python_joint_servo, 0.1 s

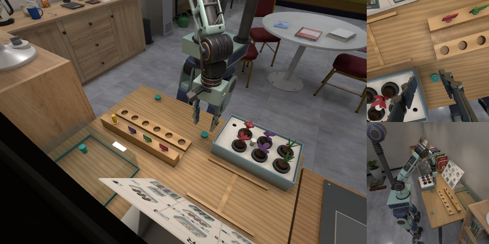R joints -5 41 39 111 -38 42 58, 399 272 151, 0 1 -100, 15 -99 -1, 57. Torso joints 443. Camera 812 505 644, -53 -43 -73, -65 76 3
arm.servo_j([-0.087, 0.712, 0.688, 1.939, -0.659, 0.729, 1.016])
arm.gripper.move(0.057)
torso.move(0.443)

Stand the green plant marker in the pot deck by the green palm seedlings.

arm.servo_j([0.008, 0.743, 0.674, 1.898, -0.671, 0.740, 0.905])
torso.move(0.442)
